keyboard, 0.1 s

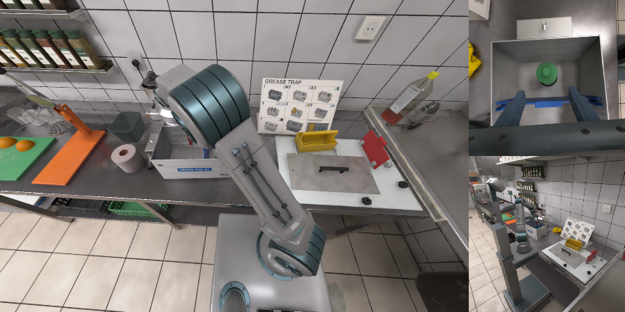R -120 502 467, 43 90 2, 6 0 -100, 64. Base. Head 3 54. Camera 706, 0 81 58, 100 0 0

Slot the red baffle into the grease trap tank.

> d22 r10 q3 j1
